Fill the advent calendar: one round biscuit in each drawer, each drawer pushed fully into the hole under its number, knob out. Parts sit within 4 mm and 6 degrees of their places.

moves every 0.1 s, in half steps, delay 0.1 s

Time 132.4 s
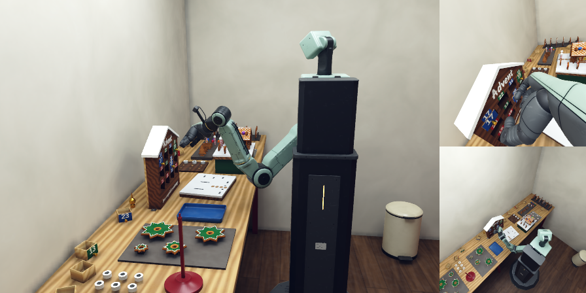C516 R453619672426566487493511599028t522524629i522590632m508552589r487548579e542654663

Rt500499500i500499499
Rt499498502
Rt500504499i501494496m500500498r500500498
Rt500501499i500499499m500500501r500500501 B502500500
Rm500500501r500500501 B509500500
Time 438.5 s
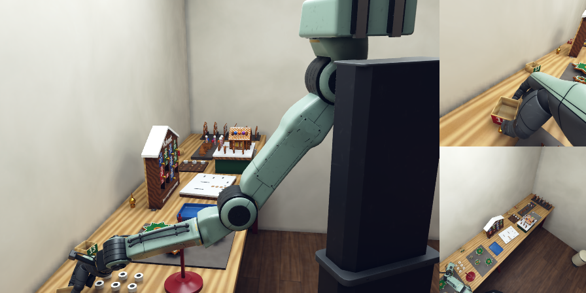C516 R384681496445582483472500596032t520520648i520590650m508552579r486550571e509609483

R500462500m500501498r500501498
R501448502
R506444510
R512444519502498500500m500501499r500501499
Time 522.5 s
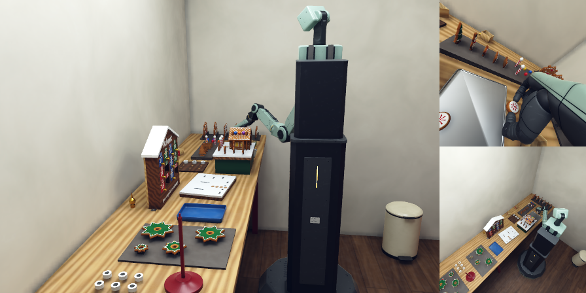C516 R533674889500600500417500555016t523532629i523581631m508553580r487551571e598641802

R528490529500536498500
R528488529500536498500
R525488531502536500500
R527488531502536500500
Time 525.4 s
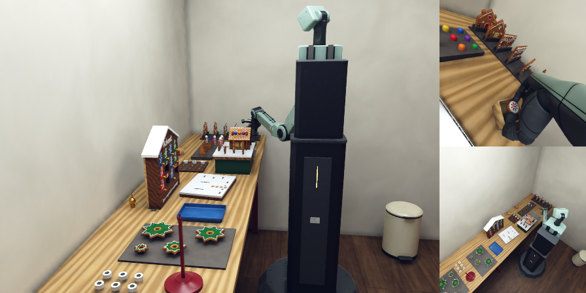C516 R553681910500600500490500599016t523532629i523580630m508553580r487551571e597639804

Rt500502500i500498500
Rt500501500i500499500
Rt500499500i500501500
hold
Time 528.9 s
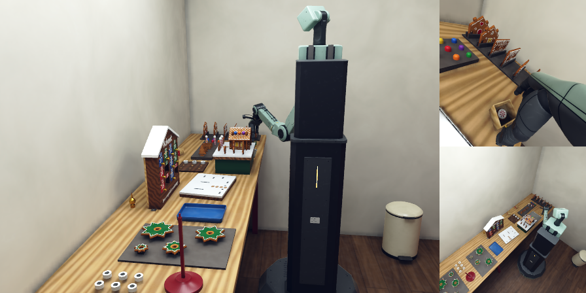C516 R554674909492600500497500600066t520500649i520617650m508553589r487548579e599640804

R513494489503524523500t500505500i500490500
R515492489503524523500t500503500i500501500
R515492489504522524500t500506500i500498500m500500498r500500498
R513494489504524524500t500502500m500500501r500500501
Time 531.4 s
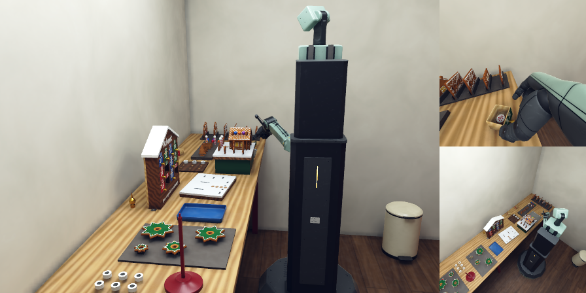C516 R562671901444570544561500579047t519511649i520601650m508553590r487548580e613656775

R474530522
R482534516
R492534506
R498528501
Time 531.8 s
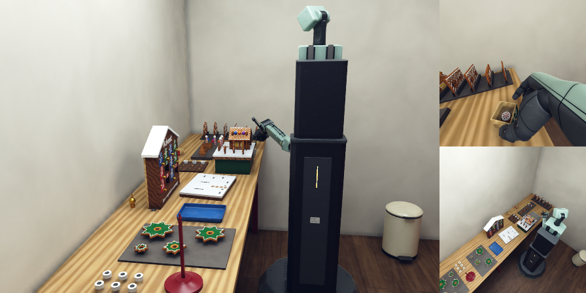C516 R557678905444571543561500579047t519511649i520601650m508553590r487548580e610654778

R500520500
R500512500
hold
hold
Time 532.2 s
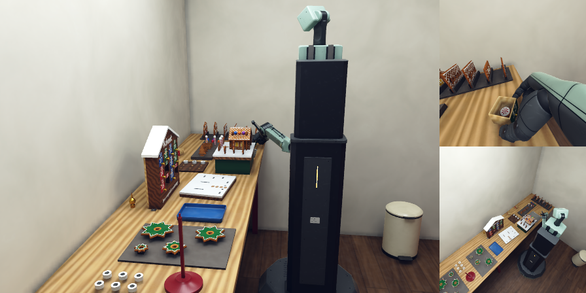C516 R557682905444571543561500579047t519511649i520601650m508553590r487548580e610655778

Rt500502500i500499500
Rt500505500i500496500
Rt500509500i500492500
Rt500511500i500490500
Rt500500499i500498500
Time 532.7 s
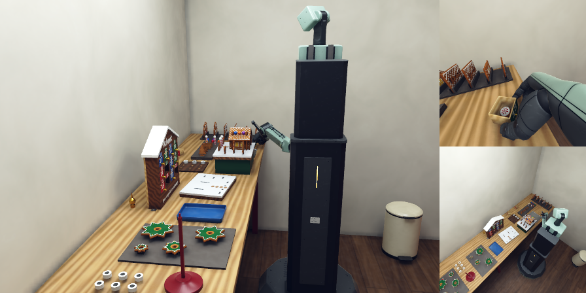C516 R557682905444571543561500579038t519517649i520596650m508553590r487548580e610655778

Rt500504499i500495499m500500499r500500499
Rt501511498i501489498m500499496r500500496
Rt501520497i502481497
Rm500500496r500500496
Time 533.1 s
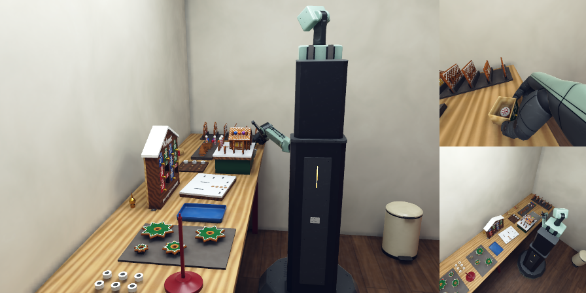C516 R557682905444571543561500579033t519520648i520592650m508552587r487549577e610655778

Rt501519497i502481497m500500496r500500497
Rt502519497m500500496r500500497
Rm500500496r500500497
Rm500500496r500501497
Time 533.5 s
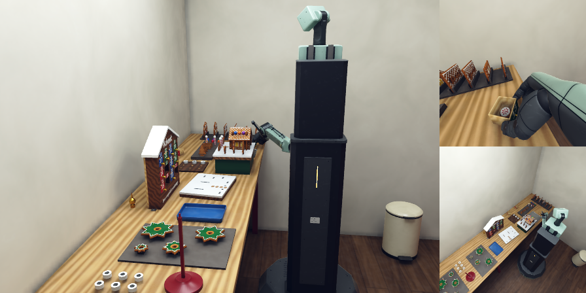C516 R557682905444571543561500579033t519520648i519591650m508552583r487549573e610655778

R500498500
R500492500m500500496r500501497
R500482500501500502500
R500468500
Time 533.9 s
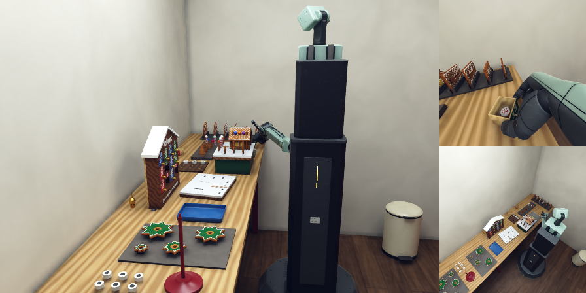C516 R557681905444571543562500579033t519520648i519591650m508552578r487550570e610655778

R500456498m500502499r500501498
R499450496
R494444490
R489434485
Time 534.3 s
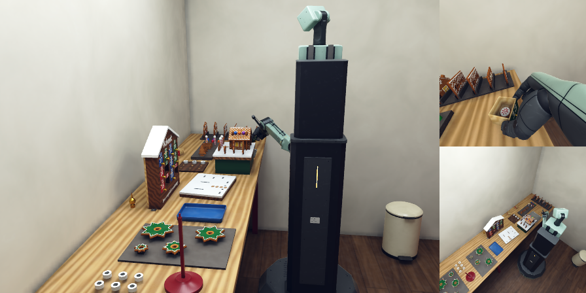C516 R557671905444570544562500579034t519520648i519591650m508554576r487551568e610654779

R485422478
R484412471
R483406469500498500500
R479404466
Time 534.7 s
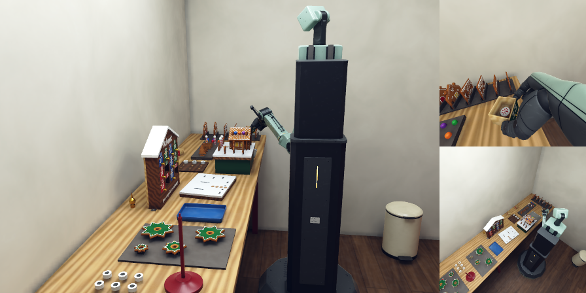C516 R553653899444570544562500579034t519520648i519591650m508554576r487551568e608654780

R478404464
R475408459
R471412452
R465422442498498500500
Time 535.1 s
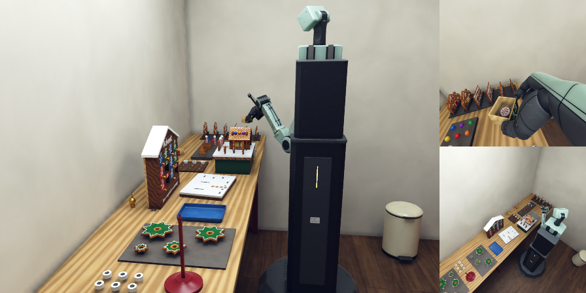C516 R548632890443570544561500579034t519520648i519591650m508554576r487551568e602651784

R460430435498496500500
R457444425500496500500
R452458418
R449470413500498500500
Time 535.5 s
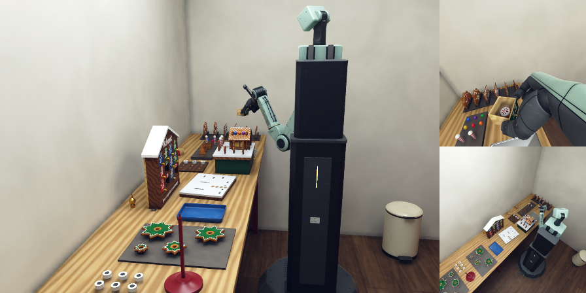C516 R539618875443570543560500580034t519520648i519591650m508554576r487551568e594648784

R447480413500496500500
R446492410t501520497m500500499r500501500
R446498410498498500500
R446500410498496500500
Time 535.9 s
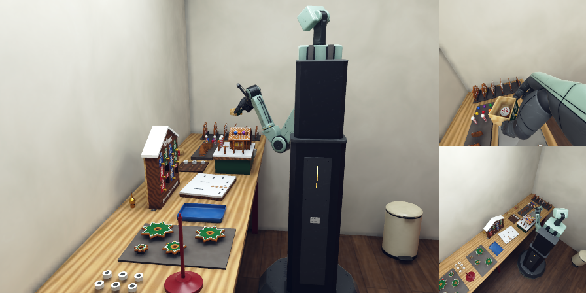C516 R528614855442570542559500581034t519520648i519592650m508554576r487551567e586648777

R446500409
R446502409
R446502409500496500500
R446500409
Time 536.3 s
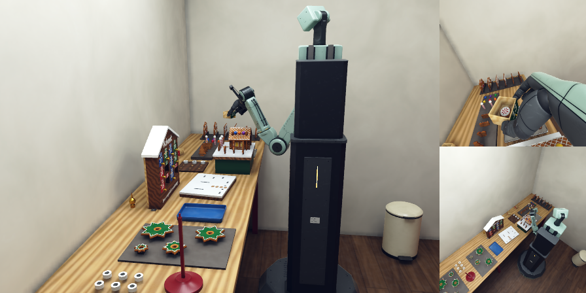C516 R516614834441570541557500582033t519521648i519592650m508554575r487552567e581648767

R446500410
R446500410498496500500
R448502409
R448500411
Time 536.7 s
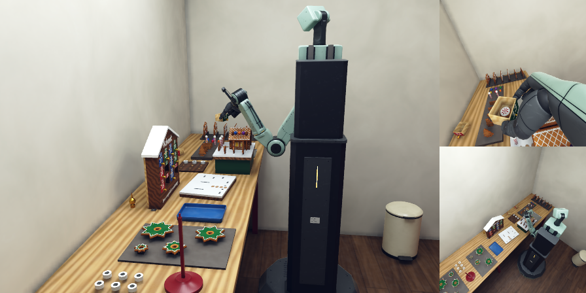C516 R504614814441570540556500583033t519521648i519592650m508554575r487552567e575647758

R448502411500496500500
R448508411
R448514411
R449524413498496501500
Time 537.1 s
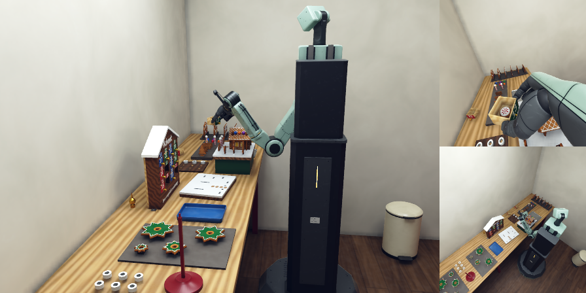C516 R492616794440570539555500584033t519521648i519592650m508554575r487552567e570644747

R451532416
R454544419
R457552424500496500500
R460560428
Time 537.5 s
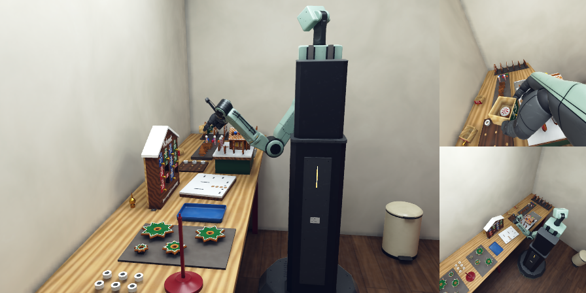C516 R481624775439570538554500584033t519521648i519592650m508554575r487552567e567642739

R463566433
R467566442498498500500
R473562452498496500500
R480550464
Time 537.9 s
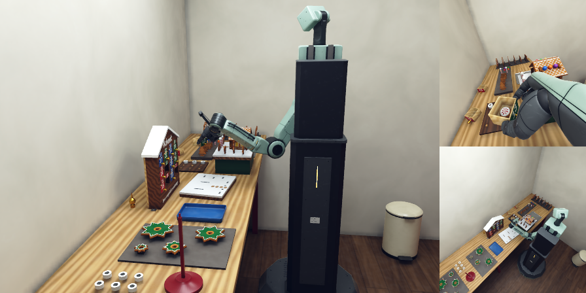C516 R473639761439570538552500585033t519521648i519592650m508554575r487552567e568641733

R486536474
R490526481
R493522486
R496512493
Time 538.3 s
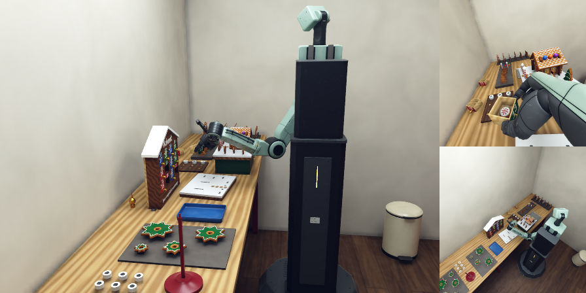C516 R470647755439570537552500586033t519521648i519592650m508554575r487552567e568641731

hold
hold
hold
R502500500t500519497i503481497
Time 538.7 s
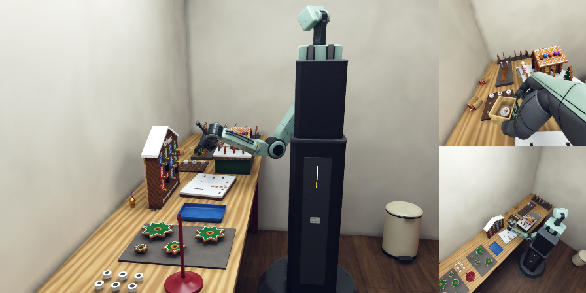C516 R470648755439570537551500586033t519521648i519592650m508554575r487552567e568641730

hold
B500500506
B500500516
B500500527
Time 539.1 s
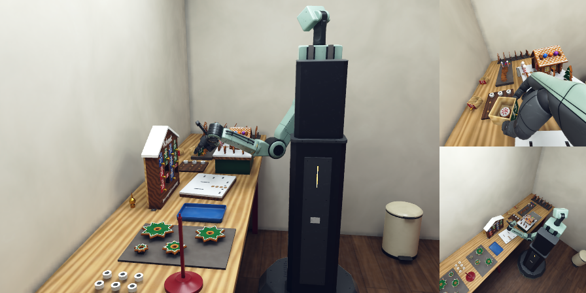C516 R470648753438570536550500586033t518521648i520592650m508554575r487552567e568641730

R500500498 B500500537
B500500546
R500500498 B500500553
R500498498 B500500557
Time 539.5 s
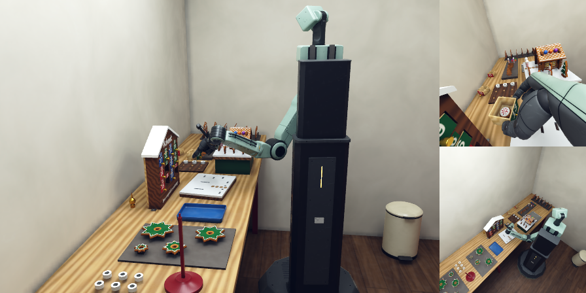C516 R468648734434570528539500592033t518521648i520592650m508554575r487552567e569641724

R500498498t503519497 B500500560
B500500560
B500500559
B500500555
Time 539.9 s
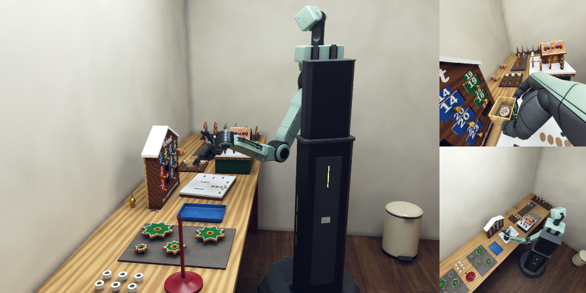C516 R470648705430570515522500598033t519521648i520592650m508554575r487552567e570641714

B500500550
B500500542
B500500533
R500500502 B500500523
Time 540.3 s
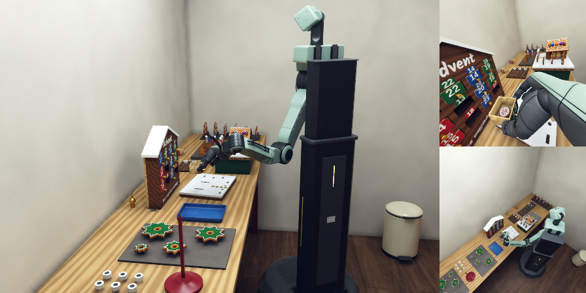C516 R475648683429570505507500600033t519521648i520592650m508554575r487552567e573641707

B500500512
R499500504
hold
hold
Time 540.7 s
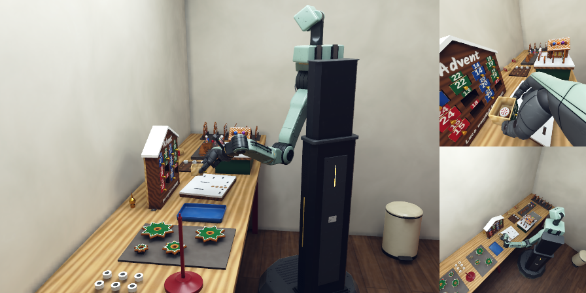C516 R476648679429570503504500600033t519521648i520592650m508554575r487552567e574641705

hold
hold
R493500502
R483500504
R468498506
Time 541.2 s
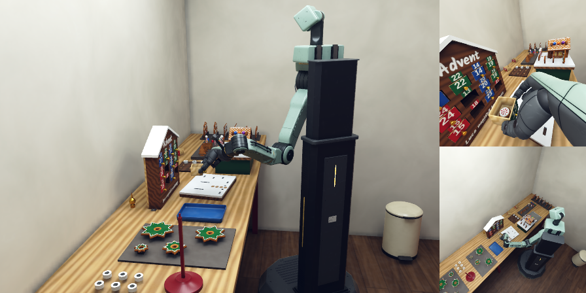C516 R475648679429570503504500600033t519521648i520592650m508554575r487552567e574641705

R454498511
R441500514
R433500514500500502500
R437498515
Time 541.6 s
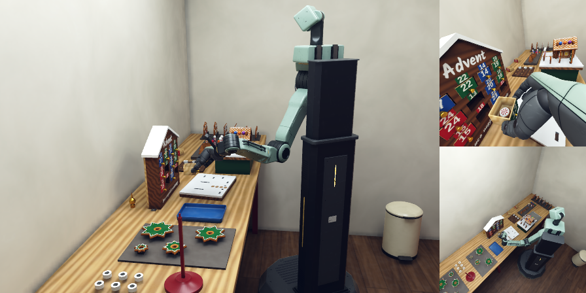C516 R465648681429570503504500600033t519521648i520592650m508554575r487552567e568637704

R448498512t503519497
R464498505
R479498503
R491498502500500500500
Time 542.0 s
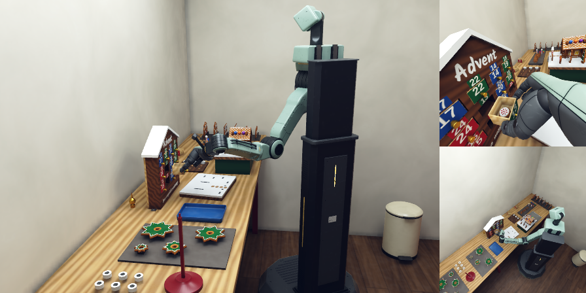C516 R453648684428570503504500600033t520520648i520592650m508554575r487552567e561632704

R500500500
hold
hold
hold
